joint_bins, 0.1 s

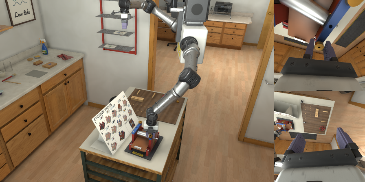R joints 122 21 -99 79 -62 98 -122, 544 -87 699, 0 0 -100, 0 -100 0, 94. L joints 48 83 -97 81 93 -41 -99, 306 647 157, 0 0 -100, -100 9 0, 31. Torso joints 749. Base. Camera 345 1841 1195, 4 -86 -50, -100 -5 1

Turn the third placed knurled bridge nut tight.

128 128 128 128 128 128 128 255 127 128 130 128 128 128 168 83 128 128 128 128
